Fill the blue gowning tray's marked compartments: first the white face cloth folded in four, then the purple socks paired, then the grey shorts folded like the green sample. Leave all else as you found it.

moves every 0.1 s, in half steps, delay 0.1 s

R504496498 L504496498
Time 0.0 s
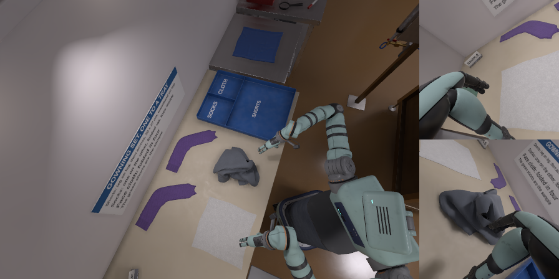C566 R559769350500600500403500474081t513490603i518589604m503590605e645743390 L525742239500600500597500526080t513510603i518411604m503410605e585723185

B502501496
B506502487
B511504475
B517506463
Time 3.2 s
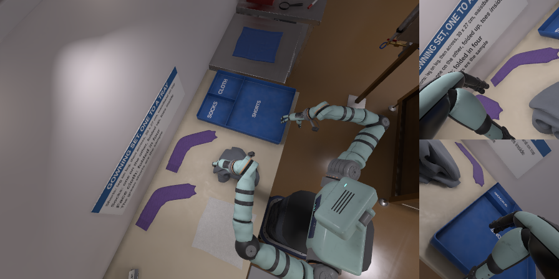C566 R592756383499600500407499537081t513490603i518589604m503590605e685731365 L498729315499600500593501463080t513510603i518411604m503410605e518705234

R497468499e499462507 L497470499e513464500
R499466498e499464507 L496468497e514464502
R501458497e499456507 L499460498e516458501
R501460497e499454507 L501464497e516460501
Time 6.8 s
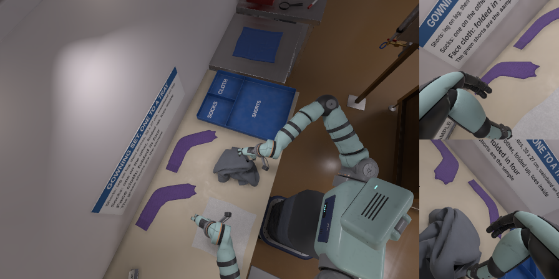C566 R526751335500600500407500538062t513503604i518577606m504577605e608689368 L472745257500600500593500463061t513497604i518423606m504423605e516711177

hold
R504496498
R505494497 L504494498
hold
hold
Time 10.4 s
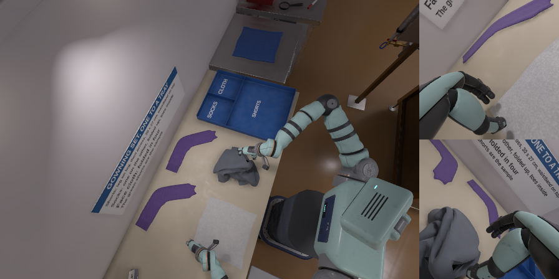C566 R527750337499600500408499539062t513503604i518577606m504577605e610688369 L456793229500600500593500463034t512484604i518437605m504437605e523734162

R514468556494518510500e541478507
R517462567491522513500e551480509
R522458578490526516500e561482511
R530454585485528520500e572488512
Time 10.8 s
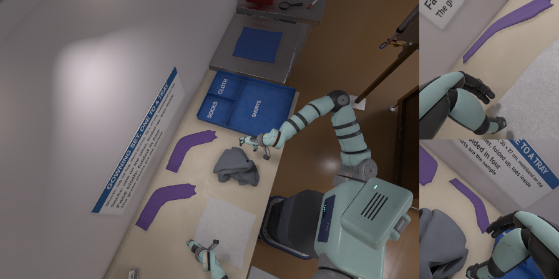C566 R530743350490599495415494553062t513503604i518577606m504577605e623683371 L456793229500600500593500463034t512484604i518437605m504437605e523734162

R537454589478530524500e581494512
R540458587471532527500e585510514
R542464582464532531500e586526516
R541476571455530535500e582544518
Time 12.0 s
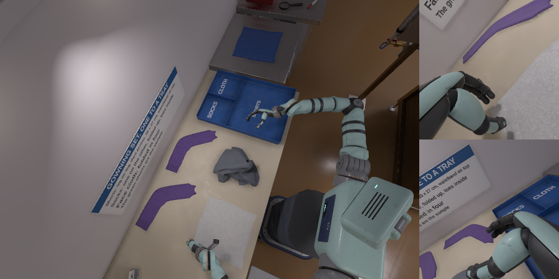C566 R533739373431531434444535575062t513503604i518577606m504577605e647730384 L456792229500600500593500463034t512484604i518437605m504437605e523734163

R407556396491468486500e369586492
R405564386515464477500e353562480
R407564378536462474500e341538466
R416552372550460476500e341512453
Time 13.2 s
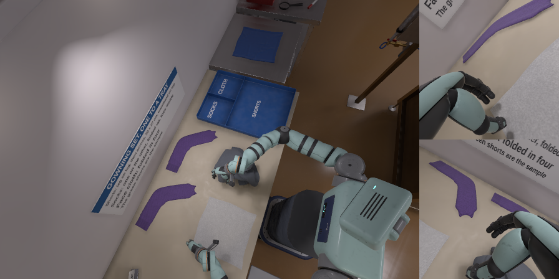C566 R491760304501597474411513543062t513503604i518577606m504577605e568729350 L456793229500600500593500463034t512484604i518437605m504437605e523734162

R491476469536488505500
R495480480524492504500
R500486491514496502500
R503492496
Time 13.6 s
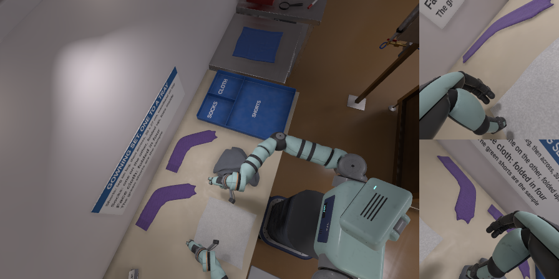C566 R488756299501600499407501537062t513503604i518577606m504577605e563723343 L456793229500600501593500463034t512484604i518437605m504437605e523734162

hold
hold
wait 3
R504498503
hold
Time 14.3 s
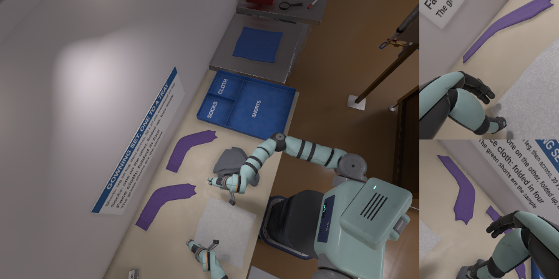C566 R488755298500600500407500537062t513503604i518577606m504577605e563723343 L456793229500600501593500463034t512484604i518437605m504437605e523734162

hold
hold
R497506488t500506500i500496500m500495500
R487520473t500511500i500491500m500489500
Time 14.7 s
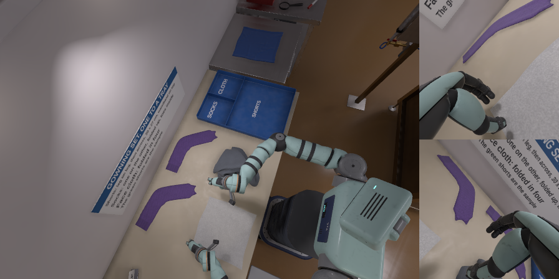C566 R488756298500600500407500537060t513504604i518576606m504576605e562724341 L456793229500600500593500463034t512484604i518437605m504437605e523734162

R477532462t500506500i500489500m500489500
R472542456t500504500i500496500m500495500
R474554455t500504500i500499500
R477562458499500503500t500512499i500495499m500497499
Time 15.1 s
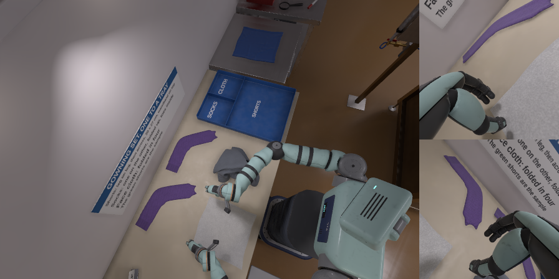C566 R481766288501600500407501537043t513511604i518567606m504566605e559728330 L456793229500600501593500463034t512484604i518437605m504437605e523734162

R482568468t500501500i500498500m500499500
R488572479t500506499i500493499m500496499
R491570486t500497500i500499500m500499500
R496566491t500500501i500499500m500498500
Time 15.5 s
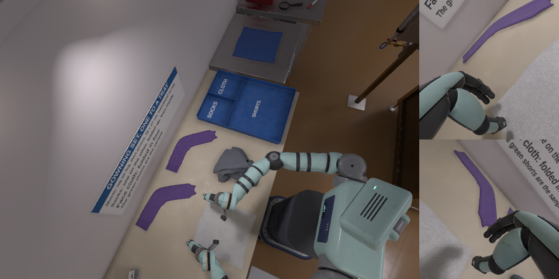C566 R477783283501600500407501538033t513517604i518562605m504563605e558735321 L456793229500600500593500463034t512484604i518437605m504437605e523734162

R499556494t500502500i500499500
R501540497t500500501i500501500
R503520501t500499500i500501500
Ri500501500
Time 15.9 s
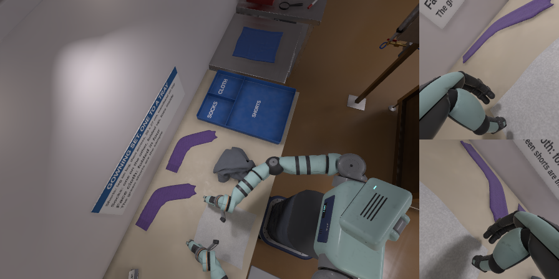C566 R477792282500600500407500537034t513517605i518563605m504563605e559740318 L456793229500600501593500463034t512484604i518437605m504437605e523734162

hold
hold
R505500502 L503500501
R505504502 L503504501
R504508500 L504506500
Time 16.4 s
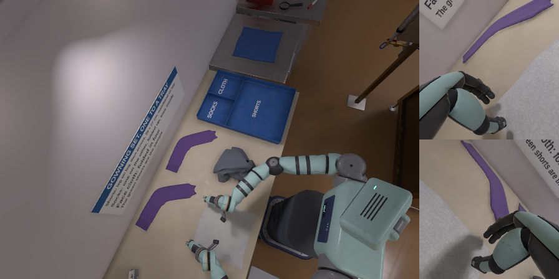C566 R477793282500600500407500537035t513516605i518563605m504562605e559740318 L456793229500600501593500463034t512484604i518437605m504437605e523734162

R504510500 L505508502
R506510499 L505510502
R507510501 L503510501
R507508501 L503506501
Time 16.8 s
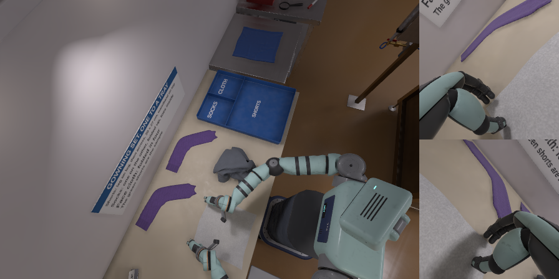C566 R477796281500600500407500537035t513516605i518563605m504562605e559742318 L456796229500600501593500463034t512484604i518437605m504437605e524736163

R505504502 L504504500
hold
hold
hold
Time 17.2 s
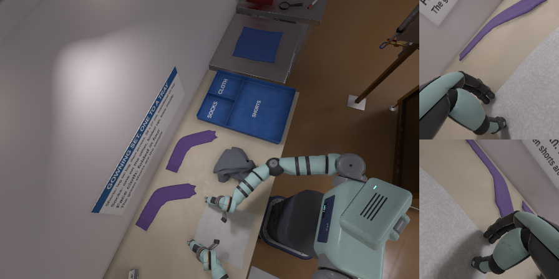C566 R478797282500600500407500537035t513516605i518563605m504562605e560743318 L456797229500600501593500463034t512484604i518437605m504437605e524736163

R503496501 L503498501
R503498501
R503500501 L503500501
hold
L503498501
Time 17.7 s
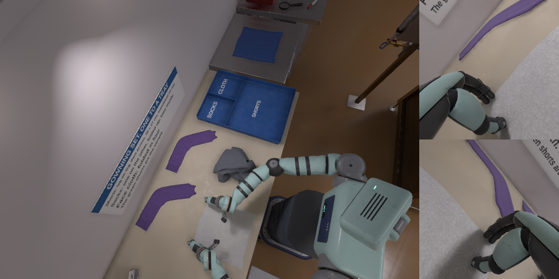C566 R478798281500600500407500537035t513516605i518563605m504562605e560743317 L456798229500600501593500463034t512484604i518437605m504437605e524737163

R504498500 L503500501
R504500500
R503500501 L503502501
Lt501500500
hold
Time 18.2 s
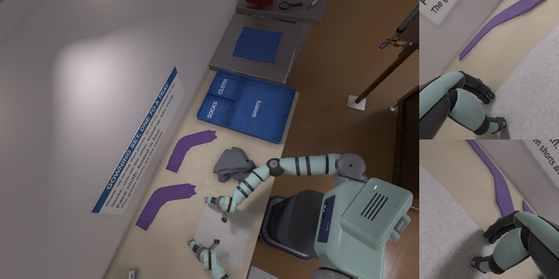C566 R478798281500600500407500537035t513516604i518563605m504562605e560743317 L456798229500600501593501463034t512484604i518438605m504437605e524737163

Rm500500501 L503502501499500498500
hold
hold
Rt500505499i500498500m500499500 Lt500495500i500504500m500501500
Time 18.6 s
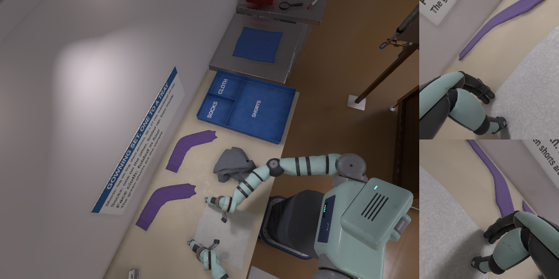C566 R478798281500600500407500537034t513516604i518563605m504562605e560743317 L456798229500600500593500463034t513484604i518437605m504437605e524737163

Rt501517496i500490498m500495498 Lt501483497i500511498m500505499
R503500501t502527492i499483496m500491497 Lt502473492i499518495m500509498
R503500501t502524492i499484496m500491498 Lt502477492i499516495m500510498
Rt499487503i500508502m500504502 Lt501492497i500507498m500506499
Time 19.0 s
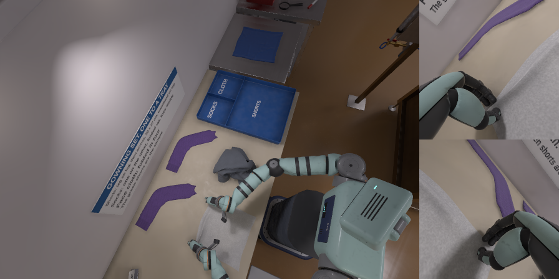C566 R477799282500600500407500537000t514539598i517548602m504554603e560743317 L456798229500600500593500463002t514463600i517451602m504446603e524737163

L503496501t500502502i500501501m500502501
Rt499481505m500509503 Lt500501501
Ri501508502m500506502 Lt500499501i500503500m500502501
Lt500497499i500504499m500503500
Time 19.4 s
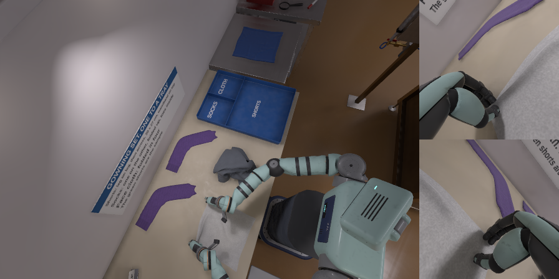C566 R478798281500600500407500537028t513519604i517560605m504561605e560743317 L456798229500600500593500463002t514465601i517452603m504448604e524737163

Rm499504501 Lt500496499i500504499
Ri501504500 Lm500502500
Rm499502501 Lt500500501i500502500m500501500
Ri501503500m499501501 Lt499502501i500501500
Rt500502500i500498500m500499500 Lt500494498i500506498m500503499
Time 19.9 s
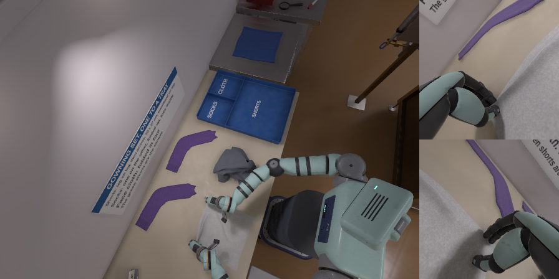C566 R478798281499600500407499537032t513518604i518563606m503562606e560743317 L456798229500600500593500463001t514466602i517452604m504450604e523737163

Rt501510498i499492499m500496499 L503500501t502480490i499515494m500508497
Rt502519495i499486497m500493498 Lt505469480i499523488m500511495
R504502503t502520494i499486496m500493498 L503502501m500511495
Rt499492502i500504501m500501501 L502502499t506469479i501523487
R503500501i500510502m500504502 Lt505468479i500524487m501510495
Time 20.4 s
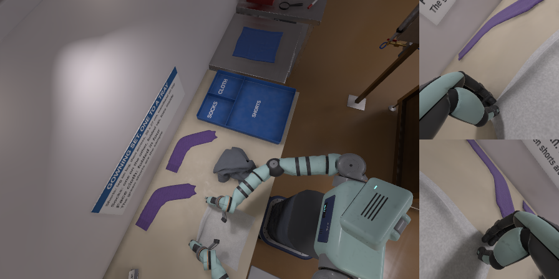C566 R478798282500600500407500537004t514536600i517549603m503556603e560743317 L456798229500600500593500463000t514464602i517453604m502454603e524737163

R503498501m500505502 L501498502
Rt499492501i501507501m500505501 Li499525486m502508496
Rt500493501i501505501m500504502 Lt505468478i499526486
Rt500492501i501505501m500504502 L503498501m502507497
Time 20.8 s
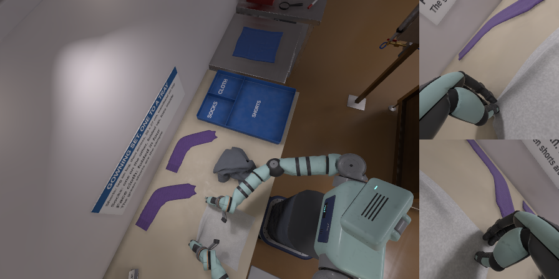C566 R478798281500600500407500537022t513524604i518558605m503559605e560743317 L456798229500600500593500463000t514463602i517453604m503458602e523737163

Rt500492501
Ri500504501 Lt505467478i498526485
Rt500502500i500499500m500499500 Lm500508496
Rt500505500i500495500m500495500 Li498526485
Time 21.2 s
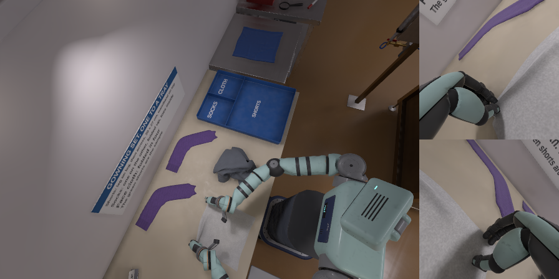C566 R478798281500600500407500537030t513518605i518560605m504559605e560743317 L456798229500600500593500463000t515464602i518453605m505458603e523737163

Rt500506500 Lt504466477i497527485
R503504501t500505500i500495500m500495500
Rt500505500i500495500m500495500 Lm499509495
Rt500505500i500495500m500495500
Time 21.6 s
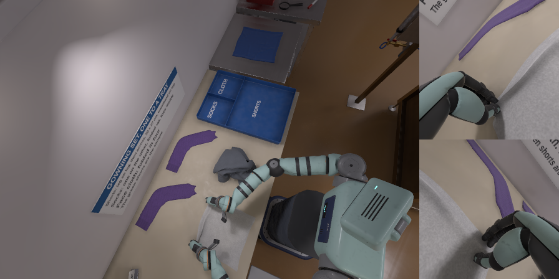C566 R478798281500600500407500537019t513523605i518555605m504553605e560743317 L456798229500600500593500463000t515464603i519453605m505458603e523737163

Rt500505500i500495500m500495500 Lt504465476i497527484
Rt500505500i500495500m500495500
R502506504t500506500i500495500m500495500
Rt500506500i500495500m500495500
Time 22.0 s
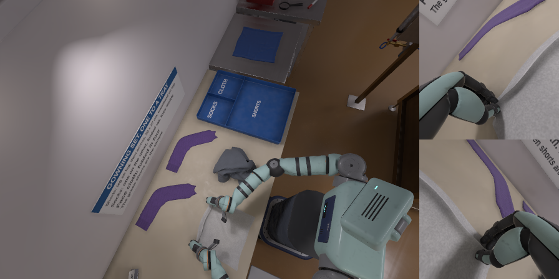C566 R478798281500600500407500537007t513528605i518549605m504547605e560743317 L456798229500600500593500463000t515464603i518453605m505458603e523737163

Rt500506500i500495500m500495500
R503504501t500506500i500494500m500495500
Rt500507500i500495499m500495500
Rt500503499i500494498m500495499
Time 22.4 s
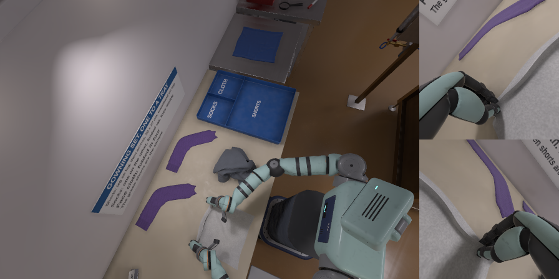C566 R478798281500600500407500537000t512532606i518544606m503542606e560743317 L456798229500600500593500463000t515464603i518453605m505458603e523737163

Rt501513496i499493498m500496498
Rt504529486i497483492m501490494
Rt506542474i496474485m501486491
Rt508544470i496472482m502485490
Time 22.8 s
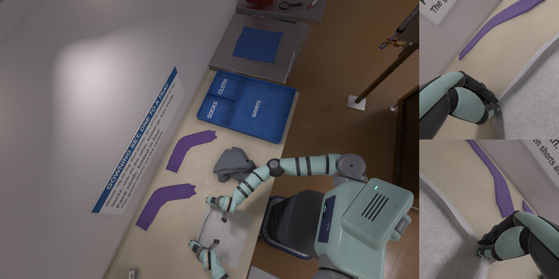C566 R478798281500600500407500537000t512534605i518542605m503541605e560743317 L456798229500600500593500463000t515464603i518453605m505458603e523737163

hold
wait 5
R504498503 L503494501
R504490503 L504486500
R507480501 L507478497
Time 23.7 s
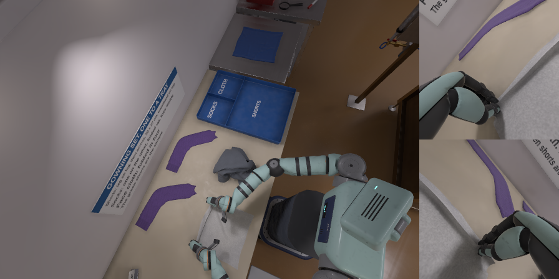C566 R478797281500600500407500537000t512534605i518542605m503541605e560743317 L456797229500600500593500463000t515464603i518453605m505458603e524736163

R512470501 L512470497
R515464499502500504500 L514464497500500504500
R518462496503500505500 L515462495501500506500
R518464496503500505500 L517464494503500505500
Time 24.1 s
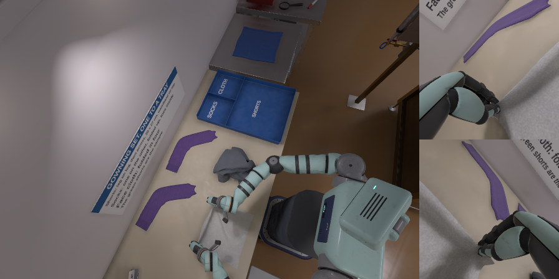C566 R480791281498600501407497537000t512534605i518542605m503541605e560741321 L459790228498600501593502463000t515464603i518453605m505458603e525733159

R519466493502500504500 L519466493502500504500
R522468494502500504500 L522468494502500504500
R524470495503500505500 L522470494503500505500
R525474492503500507500 L523472493502500508500
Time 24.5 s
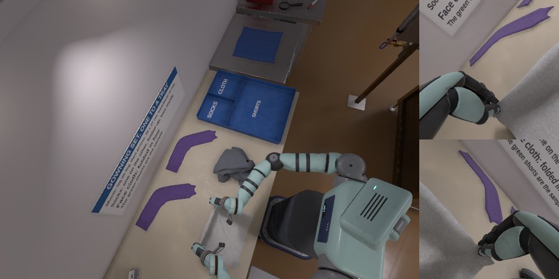C566 R484784279494600503407493537000t512534605i518542605m503541605e560740325 L462784226494600503593507463000t515464603i518453605m505458603e528729155

R525478492503500507500 L527476491502500508500
R530480492503500507500e501496511 L529478490503500507500
R531480490502500508500 L531480490503500507500
R532480489502500508500 L532482489503500507500
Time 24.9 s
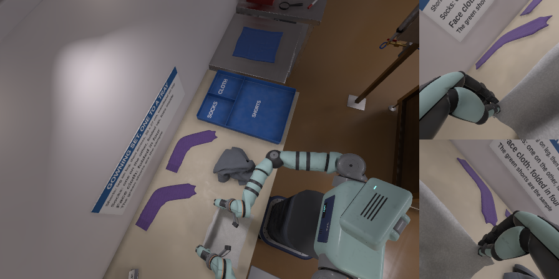C566 R489780277487599505408486537000t512534605i518542605m503541605e561740328 L468779224487599505592514463000t515464603i518453605m505458603e532725149

R535482490503500507500 L534482488503500507500
R533486491503500505500 L534486488503500505500
R531490490503500505500 L531488490503502505500
R527492491503500505500 L525492492
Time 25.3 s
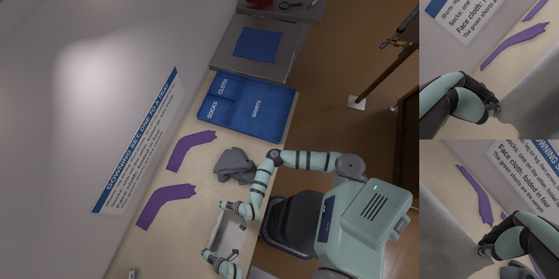C566 R496777274482598507409481537000t512534605i518542605m503541605e561742329 L475776221482598507591519463000t515464603i518453605m505458603e537722144

R522494494502500504500 L520494495500500504500
L513494498
hold
hold
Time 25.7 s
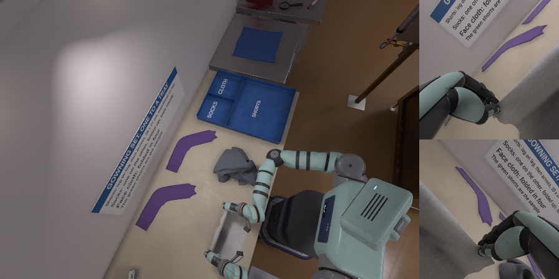C566 R498777273481598508409479536000t512534605i518542605m503541605e562742329 L477776220480598508591521463000t515464603i518453605m505458603e538721143

hold
R512496497501500502500 L510498497
R520498495502500504500 L517500494502500504500
R525500492503500505500 L524500490503500505500
